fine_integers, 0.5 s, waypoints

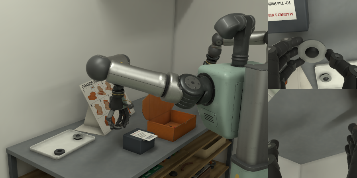R 607 -272 220, 34 -3 -94, 8 100 -1, 126, tips 0 -76 145, 23 73 147, 0 74 147, -23 74 147. L 441 369 123, 2 1 -100, -32 95 1, 48, tips 0 33 144, 23 -26 146, 0 -33 147, -23 -21 146. Base. Camera -941 971 721, 86 -43 -27, -44 -90 2
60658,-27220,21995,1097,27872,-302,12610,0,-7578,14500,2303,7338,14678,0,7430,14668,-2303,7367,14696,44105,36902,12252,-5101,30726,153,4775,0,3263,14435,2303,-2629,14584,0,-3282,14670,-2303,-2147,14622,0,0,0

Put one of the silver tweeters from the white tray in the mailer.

60642,-27282,21965,1098,27870,-298,12610,0,-7579,14534,2303,7376,14664,0,7434,14661,-2303,7405,14681,39714,18702,12644,-7426,30561,50,3264,0,1663,14035,2303,-2230,14483,0,-1612,14328,-2303,-1298,14361,2,-12,-2
